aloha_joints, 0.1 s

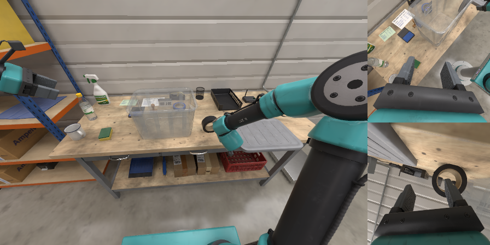R joints -7 21 129 50 -41 -77, 553 -286 996, 80 -24 -55, -1 91 -41, 66. L joints 14 1 82 26 71 95, 508 440 1313, 51 -55 -66, -82 -54 -18, 60. Camera 55 -6 1510, 76 -6 -65, -8 -100 0
[0.252, 0.026, 1.435, 0.448, 1.231, 1.666, 0.64, -0.122, 0.361, 2.251, 0.876, -0.719, -1.336, 0.70]

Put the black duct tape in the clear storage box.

[0.253, 0.025, 1.435, 0.449, 1.232, 1.665, 0.64, -0.132, 0.402, 2.217, 0.872, -0.741, -1.336, 0.70]
